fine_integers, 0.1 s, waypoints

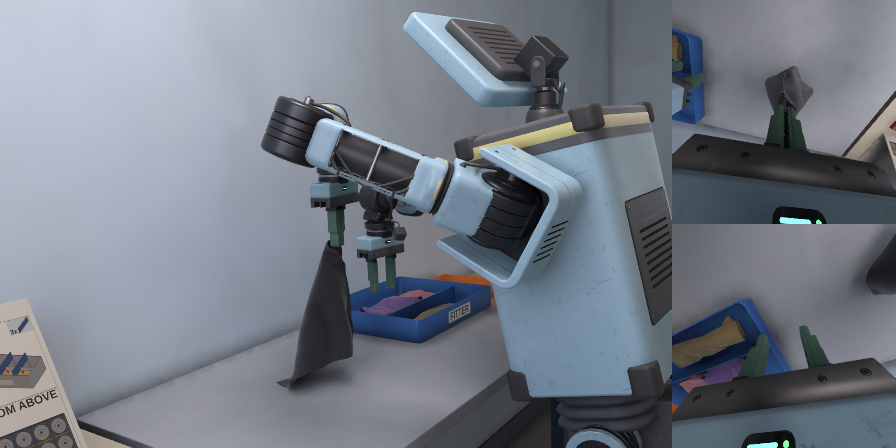R 475 -95 151, -1 -1 -100, 19 98 -1, 43. L 436 121 297, 0 -1 -100, -8 100 -1, 3. Base. Camera -451 1272 534, 60 -78 -14, -79 -60 -5
47468,-9539,15148,-3005,-31194,99,4323,43592,12089,29678,-1299,31354,-92,289,0,0,0

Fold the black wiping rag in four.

47444,-9498,15020,-2981,-31146,23,4323,43571,11088,34078,-1403,31399,34,588,-5,-5,0
